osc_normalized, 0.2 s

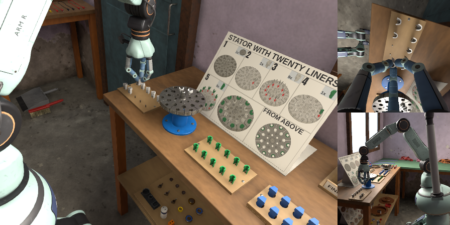R 439 192 107, 1 0 -100, 97 -24 1, 7, tips 0 -10 146, 10 5 146, -11 5 146. Base. Camera 16 -510 568, 50 62 -60, 81 -59 7

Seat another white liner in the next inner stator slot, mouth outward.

[0.062, -0.190, 0.169, -0.004, -0.002, -0.593, 1.00, 0.000, 0.000, 0.000, 0.000, 0.000, 0.000, 0.000, 0.000, 0.000, 0.000, 0.000, 0.000]
